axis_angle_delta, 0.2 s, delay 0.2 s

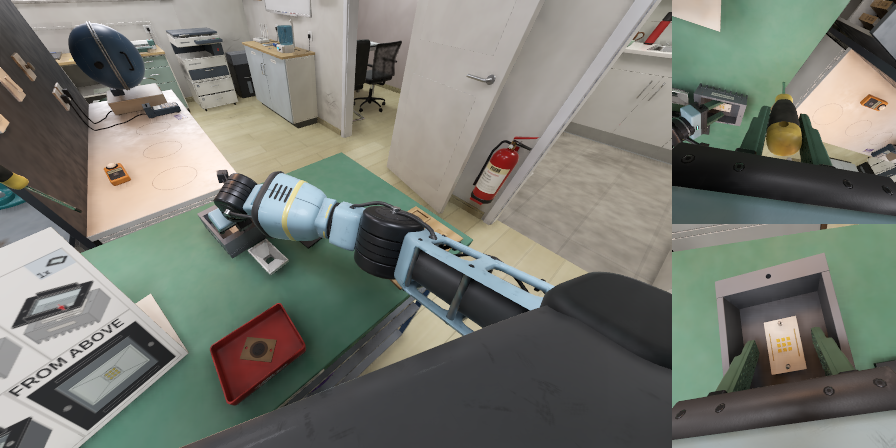R 674 117 38, 52 29 -80, 48 -88 -1, 64. L 625 411 318, 32 -11 -94, 76 62 18, 33. Base. Head -18 47. Camera 167 -24 499, 65 -21 -73, -31 -95 0

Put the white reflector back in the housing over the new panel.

right position: -0.3 -0.1 3.2; rotation: 0.31 0.93 0.21 0.1
left position: 0.0 0.0 0.1; rotation: -0.15 -0.99 0.00 0.1; gripper: 0.0
base: 0.0 0.0 0.0
head: 0.1 0.1
